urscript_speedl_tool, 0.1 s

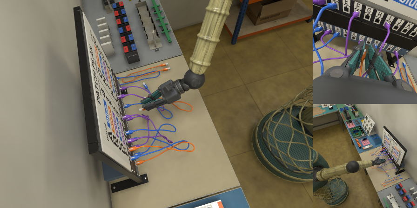R -134 791 413, -89 34 -28, -30 0 95, 12. Base. Camera 1757, -10 88 46, 99 12 0

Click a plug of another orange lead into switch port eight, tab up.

speedl(in_tool([0.001, 0.035, 0.131, -0.07, 0.03, 0.07]), a=5)
rq_move(255)
set_base([0.000, 0.000, 0.00])
